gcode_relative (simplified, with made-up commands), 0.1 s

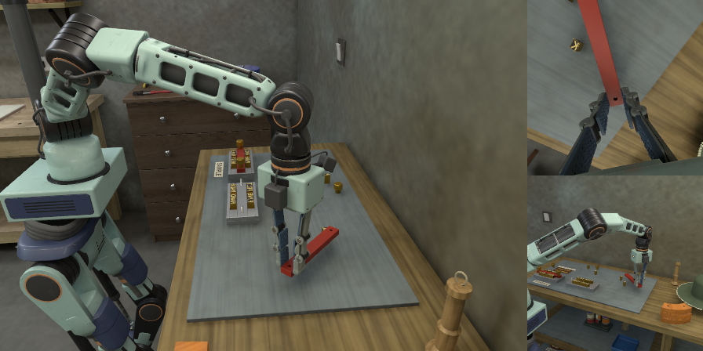R 532 -372 74, 0 0 -100, 73 -68 0, 23. Base. Camera 460 -929 517, 5 90 -44, 100 -7 -3

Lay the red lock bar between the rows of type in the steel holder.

G91 G1 X-9.3 Y25.8 Z5.0 A0.0 B0.0 C4.7 S10.4
